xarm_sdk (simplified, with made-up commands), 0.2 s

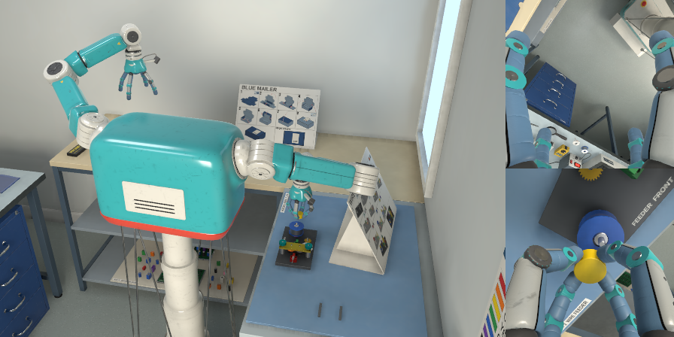R 309 -355 105, -1 1 -100, 16 99 0, 24, tips 0 -18 123, 18 0 123, 0 19 122, -19 0 122. L 416 309 486, 0 0 -100, 0 -100 0, 126, tips 0 73 123, 73 0 123, 0 -73 123, -73 0 123. Base. Camera -1226 -599 1175, 84 23 -49, 26 -96 0
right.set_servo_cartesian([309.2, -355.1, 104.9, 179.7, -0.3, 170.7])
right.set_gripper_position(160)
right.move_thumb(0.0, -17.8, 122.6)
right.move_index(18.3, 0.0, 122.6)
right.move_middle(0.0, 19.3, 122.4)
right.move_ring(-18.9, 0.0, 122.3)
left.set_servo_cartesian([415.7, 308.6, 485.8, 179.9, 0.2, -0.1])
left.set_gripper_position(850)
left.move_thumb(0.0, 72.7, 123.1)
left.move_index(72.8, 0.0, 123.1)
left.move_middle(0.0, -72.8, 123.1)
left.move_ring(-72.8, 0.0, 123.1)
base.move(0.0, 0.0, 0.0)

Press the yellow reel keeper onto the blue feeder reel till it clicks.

right.set_servo_cartesian([295.8, -351.4, 109.7, 179.8, -0.4, 174.2])
right.set_gripper_position(62)
right.move_thumb(0.0, -8.0, 117.8)
right.move_index(3.5, 0.0, 115.0)
right.move_middle(0.0, 4.7, 114.9)
right.move_ring(-4.2, 0.0, 114.8)
left.set_servo_cartesian([415.5, 308.6, 485.8, 179.9, 0.1, -0.1])
base.move(0.1, 0.0, 0.0)
